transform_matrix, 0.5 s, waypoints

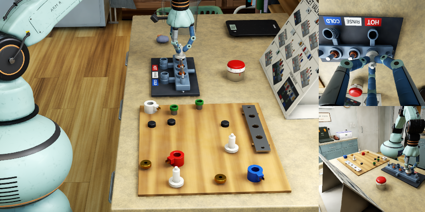R 419 -497 950, 1 0 -100, 88 -47 1, 13, tips 0 -14 146, 14 7 147, -12 7 147. Base. Camera -1285 -414 1697, 87 0 -50, -1 -100 -2
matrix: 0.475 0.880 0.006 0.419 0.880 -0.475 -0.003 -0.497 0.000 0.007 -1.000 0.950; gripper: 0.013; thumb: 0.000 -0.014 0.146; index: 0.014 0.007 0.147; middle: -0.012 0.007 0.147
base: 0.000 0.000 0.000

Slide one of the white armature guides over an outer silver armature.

matrix: 0.474 0.880 0.007 0.420 0.880 -0.474 -0.004 -0.497 -0.001 0.008 -1.000 0.939; gripper: 0.017; thumb: 0.000 -0.017 0.146; index: 0.017 0.009 0.147; middle: -0.015 0.009 0.147
